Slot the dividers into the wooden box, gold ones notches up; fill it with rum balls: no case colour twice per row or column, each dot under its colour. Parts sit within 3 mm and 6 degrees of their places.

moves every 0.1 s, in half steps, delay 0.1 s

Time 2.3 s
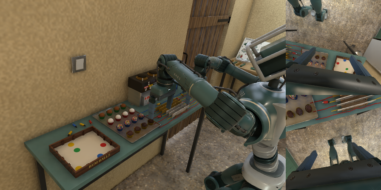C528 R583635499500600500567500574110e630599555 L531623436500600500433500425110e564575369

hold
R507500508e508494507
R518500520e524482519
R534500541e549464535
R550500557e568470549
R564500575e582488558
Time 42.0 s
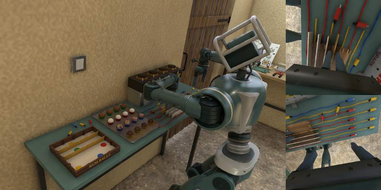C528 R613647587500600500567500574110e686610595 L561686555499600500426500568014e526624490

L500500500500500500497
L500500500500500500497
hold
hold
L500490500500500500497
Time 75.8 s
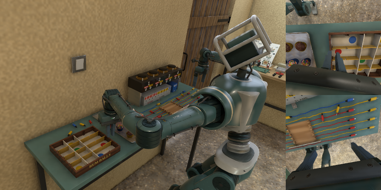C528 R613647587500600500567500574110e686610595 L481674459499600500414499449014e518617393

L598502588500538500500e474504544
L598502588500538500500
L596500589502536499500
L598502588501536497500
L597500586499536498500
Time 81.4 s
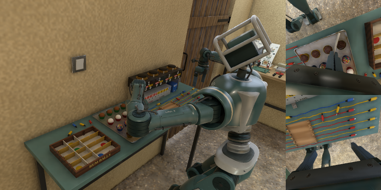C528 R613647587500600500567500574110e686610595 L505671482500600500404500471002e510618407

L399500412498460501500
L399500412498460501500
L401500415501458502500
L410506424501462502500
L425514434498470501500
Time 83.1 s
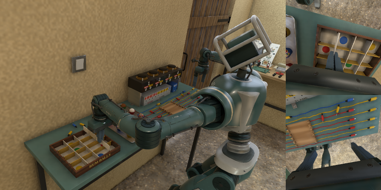C528 R613647587500600500567500574110e686610595 L468679450500600499432499426002e518618394

L498510501504500503500
L500510500503500505500
L500508500
L500506500
L500506500503500501500
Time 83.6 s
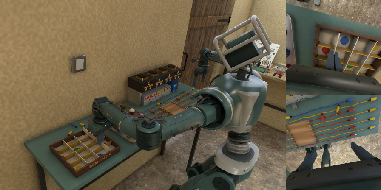C528 R613647587500600500567500574110e686610595 L468681450497600501432499426002e518618393

L500506500
L504506498
L504508498
L502508499499500498500
L500508500496500497500
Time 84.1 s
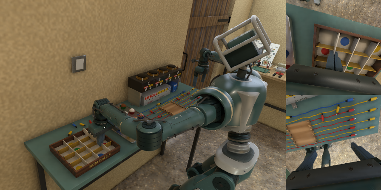C528 R613647587500600500567500574110e686610595 L468683449497600502432500426002e519618392

L498510501495500496500
L498510501
L499508503499500498500
L500508500
L500508500
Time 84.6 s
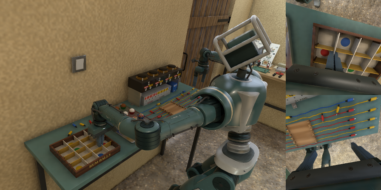C528 R613647587500600500567500574110e686610595 L468685450500600500432500426002e518619394

L500506500
hold
L500504500500500500500
hold
hold
L500500500
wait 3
L500500500500500500512
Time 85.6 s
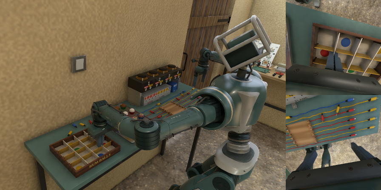C528 R613647587500600500567500574110e686610595 L468686450500600499432500426002e517619394

hold
hold
hold
L500498500
L500488500
L500472500
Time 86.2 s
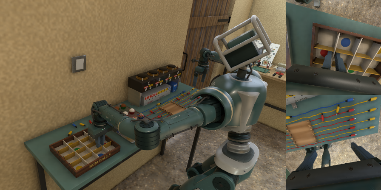C528 R613647587500600500567500574110e686610595 L468686450500600499432500426014e517619394

L500452500
L500442500
L500450500
L500464500
L500482500
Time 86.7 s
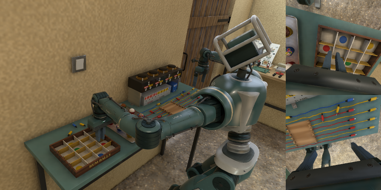C528 R613647587500600500567500574110e686610595 L468675450500600500433500426014e518618394

hold
hold
hold
B500502506
B499505520
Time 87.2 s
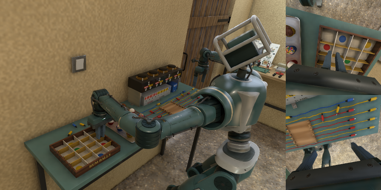C528 R613647587500600500567500574110e686610595 L468672450500600500433500426014e518617394

B497510538
B495514553
B495517561
B495516560
B496514552
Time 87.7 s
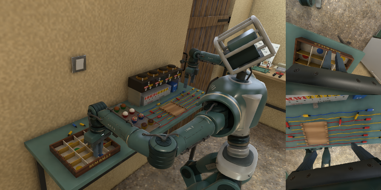C528 R590647576500600500553500585110e665610596 L471672416500600500446500416014e528617373

B497510538
B499505520
hold
hold
hold
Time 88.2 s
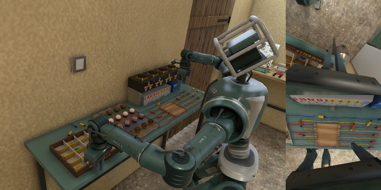C528 R579647569500600500545500589110e647610595 L475672398500600500454500411014e538617357

hold
hold
hold
L500500508498506499537
L501500520496516499500
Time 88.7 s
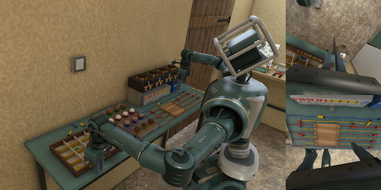C528 R579647569500600500545500589110e648610596 L475672398500600499454500411014e538617357

L500500535493526498500
L501500545491534496500
L501500555488544495500
L502500561486548495500
L501500566486550495500
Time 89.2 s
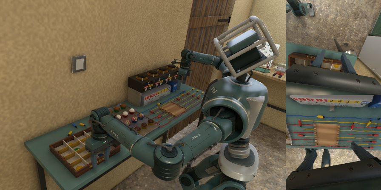C528 R579647569500600500545500589110e648610595 L475672410502600491429495430051e532619364

L501500566486550495500
L499500564486550495500
L499500564486550495500
L499498566485550497500
L497498566485550499500e471496558
